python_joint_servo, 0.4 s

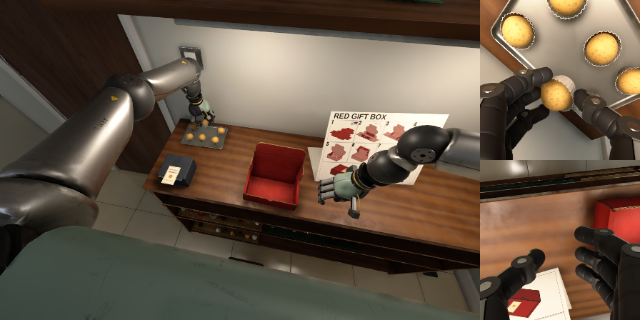R joints 98 60 -114 127 -65 -8 65, 426 -241 133, 9 13 -99, 1 99 14, 31, tips 0 -25 145, 23 24 147, 0 24 147, -23 24 147. L joints 85 18 -118 31 -58 19 66, 748 315 79, 19 -1 -98, -67 73 -13, 32, tips 0 23 144, 23 -17 146, 0 -27 147, -23 -18 146. Torso joints 840. Base. Head 11 55. Camera 127 13 705, 56 11 -82, 19 -98 0
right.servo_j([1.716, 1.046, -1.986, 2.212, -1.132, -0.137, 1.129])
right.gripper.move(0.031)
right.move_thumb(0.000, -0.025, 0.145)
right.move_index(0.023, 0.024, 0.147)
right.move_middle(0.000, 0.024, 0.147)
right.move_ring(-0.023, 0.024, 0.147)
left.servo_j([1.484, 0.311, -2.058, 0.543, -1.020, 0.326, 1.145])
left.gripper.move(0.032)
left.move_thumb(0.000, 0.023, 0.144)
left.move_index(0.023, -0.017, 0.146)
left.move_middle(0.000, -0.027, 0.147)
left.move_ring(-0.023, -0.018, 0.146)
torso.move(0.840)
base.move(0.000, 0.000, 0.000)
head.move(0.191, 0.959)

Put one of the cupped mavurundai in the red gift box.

right.servo_j([1.715, 1.047, -1.987, 2.211, -1.131, -0.138, 1.128])
right.move_index(0.023, 0.024, 0.146)
left.servo_j([1.481, 0.565, -1.767, 1.002, -1.125, 0.032, 1.130])
left.gripper.move(0.017)
left.move_thumb(0.000, 0.017, 0.143)
left.move_middle(0.000, -0.018, 0.145)
head.move(0.189, 0.957)
